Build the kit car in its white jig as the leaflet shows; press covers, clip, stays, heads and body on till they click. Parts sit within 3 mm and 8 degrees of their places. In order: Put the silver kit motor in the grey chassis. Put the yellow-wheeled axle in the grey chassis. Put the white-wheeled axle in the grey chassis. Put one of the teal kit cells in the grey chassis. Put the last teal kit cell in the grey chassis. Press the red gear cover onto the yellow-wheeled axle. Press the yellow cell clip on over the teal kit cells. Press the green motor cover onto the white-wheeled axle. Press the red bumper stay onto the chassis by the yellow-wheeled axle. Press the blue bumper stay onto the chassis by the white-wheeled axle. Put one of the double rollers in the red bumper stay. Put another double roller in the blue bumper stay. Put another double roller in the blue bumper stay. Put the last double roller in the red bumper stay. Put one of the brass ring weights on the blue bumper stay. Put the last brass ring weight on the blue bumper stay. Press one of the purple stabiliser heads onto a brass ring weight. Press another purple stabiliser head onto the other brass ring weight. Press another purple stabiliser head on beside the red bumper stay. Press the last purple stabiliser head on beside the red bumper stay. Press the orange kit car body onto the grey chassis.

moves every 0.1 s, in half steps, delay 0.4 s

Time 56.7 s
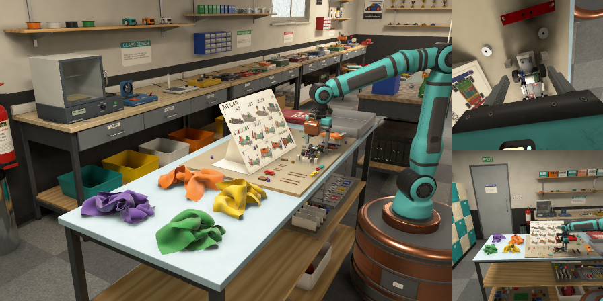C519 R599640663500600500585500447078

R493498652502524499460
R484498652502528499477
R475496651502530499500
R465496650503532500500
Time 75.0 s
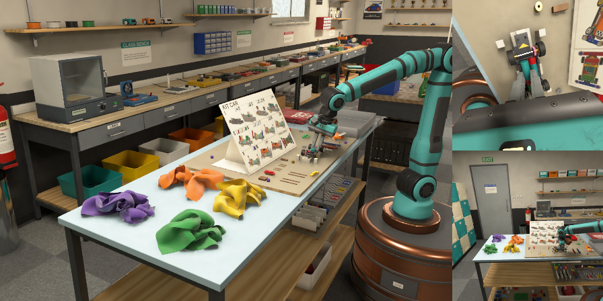C519 R595642650479597512418476552013

hold
hold
R500500500500500500510
R500500500500500500506
hold
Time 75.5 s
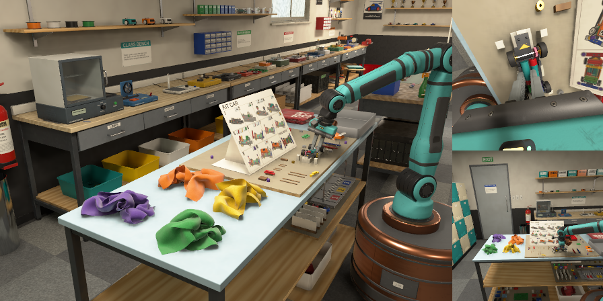C519 R595643650479597512418476552013

hold
hold
hold
R503488501
R499474498500498500500
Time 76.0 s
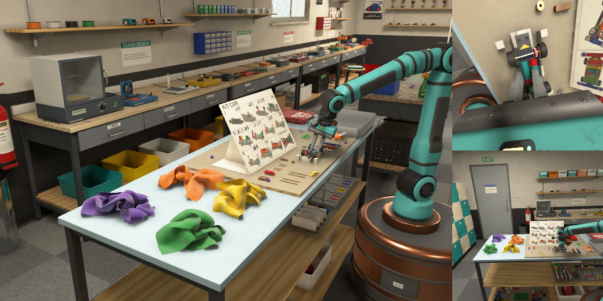C519 R595643650479597512418476552019

R487458487501488497500
R469450473503474493500
R441458449504452488500
R420472430507434484500
R405486416507420481500
R398494411506416481503
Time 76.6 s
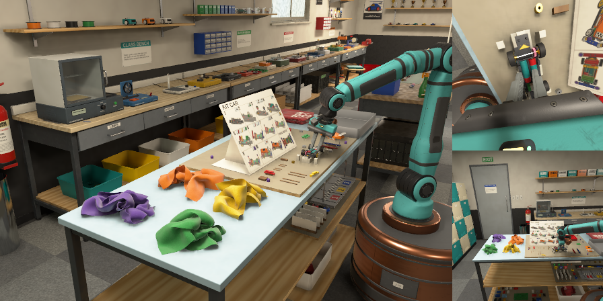C519 R594640649480597512417476550019

R397498411504414483500
R396502411502414484500
R397506409500412484500
R397508410500412484500
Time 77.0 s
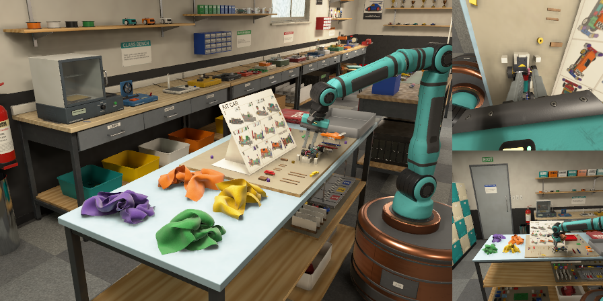C519 R583635640484598510404482522019

R395510409500412485500
R397512411497414486500
R404514417495418488500
R415516426495426489500
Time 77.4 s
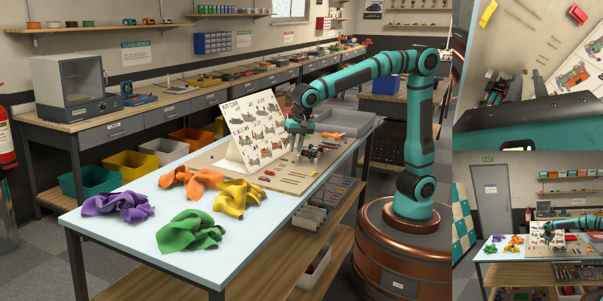C519 R567636626490599506403492476022

R435516443495444493500
R455516460496460496500
R474512477
R487508489497488500500
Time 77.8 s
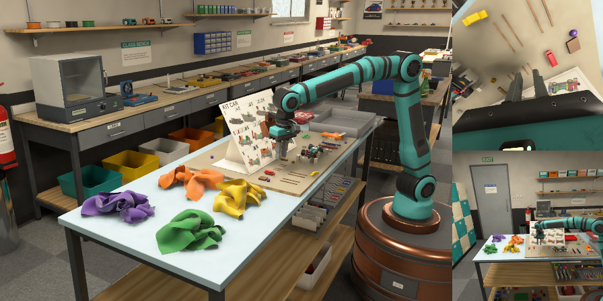C519 R550638612497600502425499434022

hold
hold
R501496502500500500500
hold
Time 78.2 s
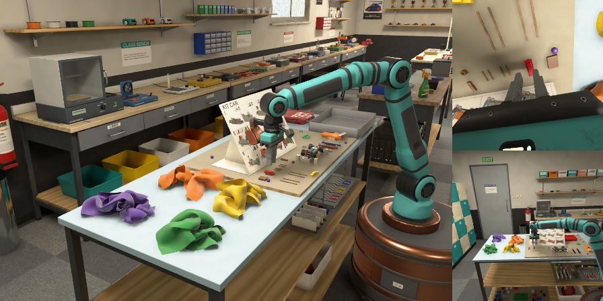C519 R541640604500600500445500417022

hold
R501498502
R501500502
R501512502
R499526503
R499534503
R501536502
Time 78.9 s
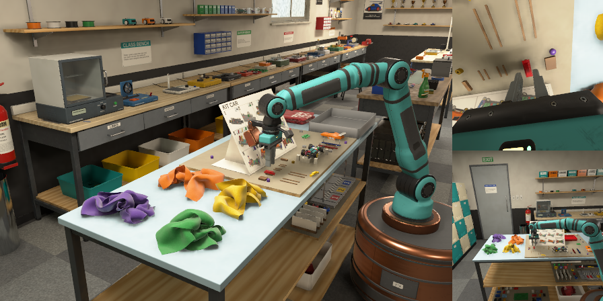C519 R540641603500600500447500415022

R502528503
R501518502
R501508502
hold
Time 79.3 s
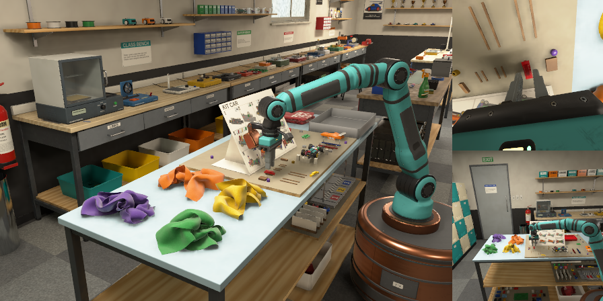C519 R540644603500600500446500416022

hold
hold
R501498502501500502478
hold
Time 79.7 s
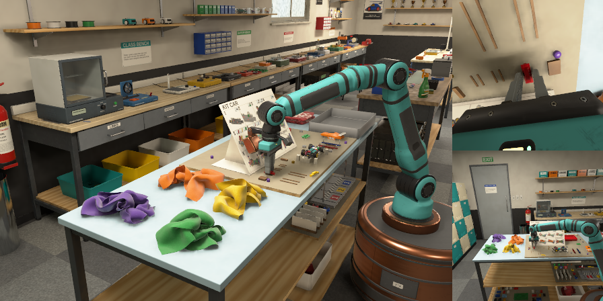C519 R540648603500600500446500416022

hold
hold
hold
hold
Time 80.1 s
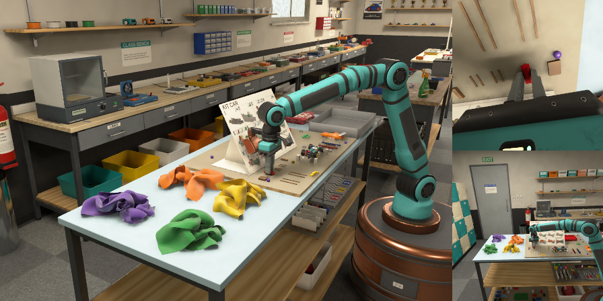C519 R540649603500600500446500416009

R504486502
R505472504
R521456518
R540448534
R566448555
R587454573
R598464584
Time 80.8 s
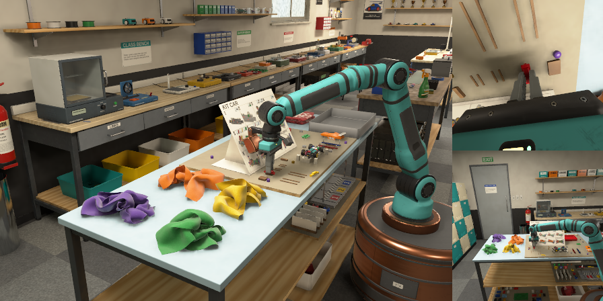C519 R540648603500600500446500416009

R606470589
R609474590
R609476590
R608480592
